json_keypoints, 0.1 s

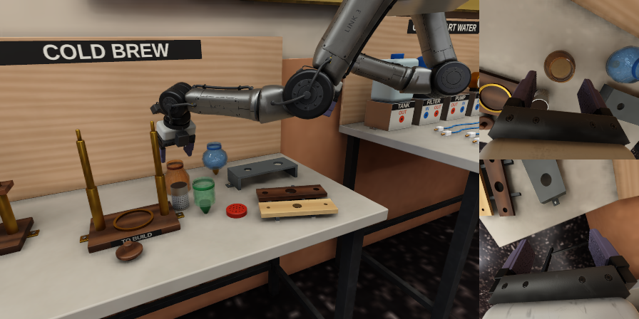R 253 -77 216, 26 22 -94, 62 -79 -1, 94. L 588 281 134, 34 -19 -92, -47 -88 1, 72. Camera 68 888 386, 43 -84 -34, -90 -44 -3
{"right": {"points": [221.5, -103.7, 328.2, 218.0, -32.4, 216.2, 288.3, -122.1, 214.8]}, "left": {"points": [547.1, 304.0, 244.0, 566.7, 240.7, 133.9, 609.8, 321.9, 133.3]}}

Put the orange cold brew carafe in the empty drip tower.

{"right": {"points": [221.4, -103.7, 327.7, 217.9, -32.4, 215.7, 288.1, -122.2, 214.3]}, "left": {"points": [548.8, 301.6, 240.5, 568.4, 238.4, 130.4, 611.6, 319.7, 129.8]}}
